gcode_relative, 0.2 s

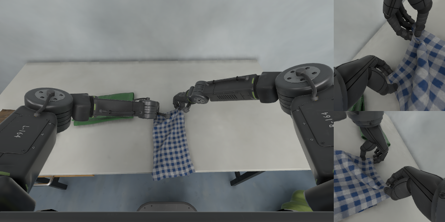R 575 -62 847, -3 -3 -100, 73 69 -4, 0, tips 15 38 102, 18 50 105, 3 49 105, -11 44 102, -23 45 92. L 560 54 812, -1 0 -100, -100 8 1, 29, tips 13 -19 104, 18 -60 105, 3 -62 105, -11 -59 102, -23 -61 92. Base. Head 0 54. Camera 127 0 1453, 58 0 -81, 0 -100 0

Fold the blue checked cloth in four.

T1 G91 G1 X0.0 Y0.0 Z0.0 A0.0 B0.0 C0.0 S0.3
T2 G91 G1 X-2.3 Y-0.4 Z0.6 A0.0 B0.0 C0.0 S24.3
T2 M100 (thumb) -0.1 -0.4 0.7
T2 M100 (index) 0.0 1.7 0.6
T2 M100 (middle) 0.0 2.1 0.6
T2 M100 (ring) 0.0 1.6 0.0
T2 M100 (little) -0.1 1.6 0.0
